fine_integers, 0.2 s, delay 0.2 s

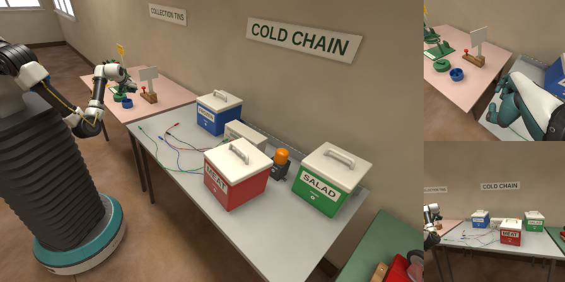R 454 -250 230, 9 43 -90, 95 -30 -4, 14, tips 17 26 107, 17 68 108, 6 44 74, -10 40 67, -21 39 60. Base. Camera -503 -1118 771, 76 25 -60, 34 -94 4
45363,-25037,23016,-22618,-16401,-4892,1435,1692,2629,10666,1735,6760,10783,603,4369,7395,-992,4014,6652,-2098,3911,5996,0,0,0

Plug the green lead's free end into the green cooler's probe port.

45005,-29251,12473,-24143,-14901,-5157,1444,1692,2555,10682,1706,6707,10793,596,4351,7455,-1080,4018,6613,-2061,3915,5997,3,24,1
